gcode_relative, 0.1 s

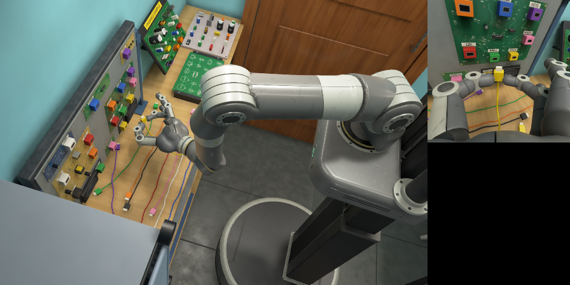R 682 7 985, 93 -32 -19, -31 -95 8, 13, tips 0 -20 158, 30 95 176, 0 16 160, -30 95 176. Base. Camera 342 651 1946, 8 -56 -83, -95 -31 11

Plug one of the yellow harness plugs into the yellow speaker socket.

G91 G1 X9.5 Y1.2 Z-7.2 A0.1 B-3.6 C-0.9 S0.0
